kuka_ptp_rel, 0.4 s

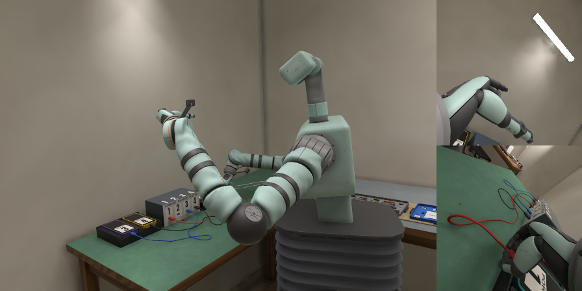R joints 23 50 -7 86 111 -94 -33, 471 -349 31, 2 0 -100, 38 93 0, 1, tips 15 27 90, 16 44 91, 6 37 62. L joints 33 64 9 114 130 -44 66, 453 215 496, -7 -100 5, -98 6 -21, 61, tips 13 11 103, 13 -89 104, 5 -37 63. Torso joints 266. Base. Camera 27 1182 566, 29 -94 -17, -96 -29 -5

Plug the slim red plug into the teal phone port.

R: PTP_REL {A1 1.95, A2 0.62, A3 -1.26, A4 -2.36, A5 2.30, A6 -1.54, A7 2.58}
R: GRIP(0.0)
R: SET_thumb({thumb_x 0.3, thumb_y -1.8, thumb_z 0.2})
R: SET_index({index_x 0.8, index_y -2.5, index_z 0.2})
R: SET_middle({middle_x -0.2, middle_y 0.1, middle_z -1.9})
L: PTP_REL {A1 0.10, A2 -0.04, A3 -0.12, A4 -0.10, A5 -0.03, A6 -0.02, A7 -0.03}
L: GRIP(60.5)
